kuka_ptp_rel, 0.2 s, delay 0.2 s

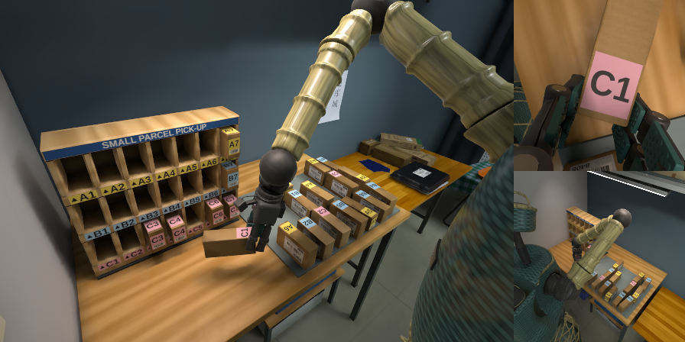R joints 123 17 45 126 -92 -39 59, 567 29 134, 15 13 -98, 68 -73 0, 42. Torso joints 706. Base. Camera 272 433 649, 51 -69 -51, -79 -61 4

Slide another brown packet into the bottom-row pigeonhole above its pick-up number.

PTP_REL {A1 -3.00, A2 -4.85, A3 2.78, A4 -2.87, A5 -6.38, A6 -5.66, A7 15.95}
GRIP(38.6)
